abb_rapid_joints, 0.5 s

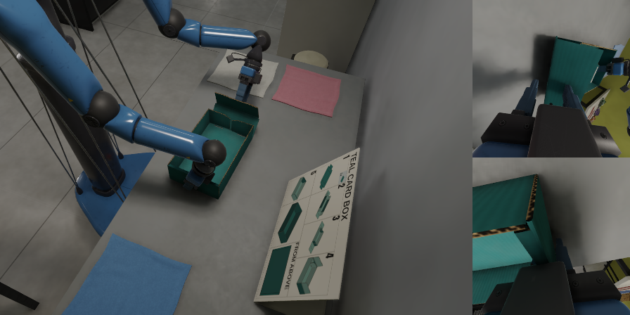R joints -7 17 63 3 -102 11, 443 -156 23, -37 1 -93, -7 -100 2, 20. L joints 18 16 73 37 -104 -19, 492 210 98, -6 -64 -77, -7 -76 64, 50. Torso joints 788. Base. Camera 721 -658 934, -15 58 -80, 94 33 6
T_ROB_R: MoveAbsJ [-7.2,17.4,63.3,3.3,-102.2,11.4], vmax, fine, tool0;
T_ROB_R: g_MoveTo 20.1;
T_ROB_L: MoveAbsJ [17.7,15.5,73.1,37.3,-103.6,-19.0], vmax, fine, tool0;
T_ROB_L: g_MoveTo 49.9;
Set_torso [788.4];
Set_base [0.0,0.0,0.0];

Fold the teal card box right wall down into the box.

T_ROB_R: MoveAbsJ [-7.1,19.8,57.0,3.6,-101.7,10.9], vmax, fine, tool0;
T_ROB_L: MoveAbsJ [13.1,13.6,75.8,38.3,-101.5,-14.8], vmax, fine, tool0;
Set_torso [787.5];
Set_base [0.0,-0.2,0.0];
